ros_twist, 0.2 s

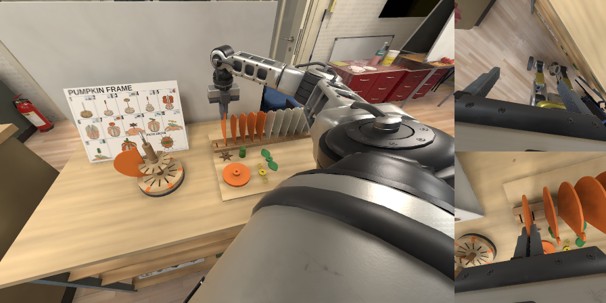R 469 -452 167, 1 0 -100, -57 -82 -1, 3. L 280 249 302, 0 0 -100, 0 -100 0, 110. Base. Head -48 45. Camera 94 -60 504, 47 -52 -71, -74 -67 0

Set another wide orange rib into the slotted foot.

right_twist: {linear: {x: -0.020, y: 0.163, z: 0.099}, angular: {x: 0.00, y: 0.00, z: 0.00}}
right_gripper: {position: 0.000}
left_twist: {linear: {x: 0.000, y: 0.000, z: 0.000}, angular: {x: 0.00, y: 0.00, z: 0.00}}
left_gripper: {position: 0.110}
cmd_vel: {linear: {x: 0.000, y: 0.000}, angular: {z: 0.00}}
head: {pan: 0.00, tilt: 0.00}
